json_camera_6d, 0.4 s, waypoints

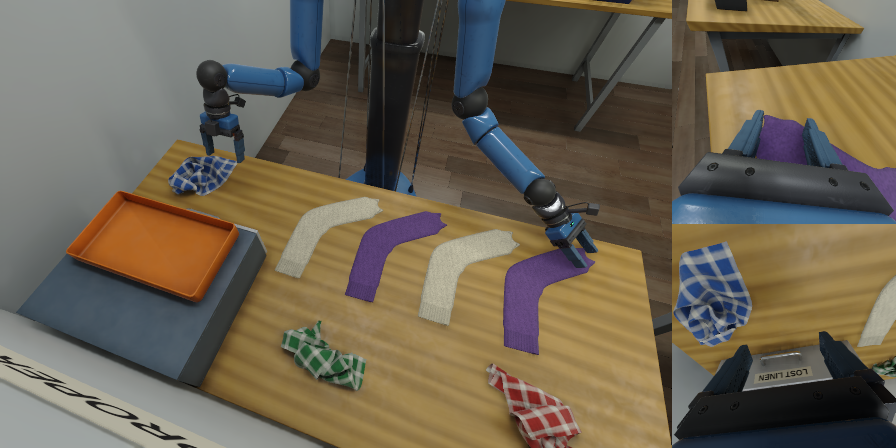R -334 -211 994, -7 76 65, 94 26 -21, 94. L 696 90 922, 61 79 6, -73 59 -34, 56. Base. Camera 885, -4 -54 -84
{"right": {"position": [-0.334, -0.211, 0.994], "rotation": [0.324, -0.596, 0.734, 0.943, 0.260, -0.206], "gripper": 0.094}, "left": {"position": [0.696, 0.090, 0.922], "rotation": [0.308, -0.165, -0.937, -0.730, 0.590, -0.344], "gripper": 0.056}, "base": [0.000, 0.000, 0.000]}

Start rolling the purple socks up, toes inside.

{"right": {"position": [-0.334, -0.211, 0.994], "rotation": [0.324, -0.596, 0.734, 0.943, 0.260, -0.206], "gripper": 0.094}, "left": {"position": [0.694, 0.094, 0.929], "rotation": [0.308, -0.165, -0.937, -0.730, 0.590, -0.344], "gripper": 0.056}, "base": [0.000, 0.000, 0.000]}
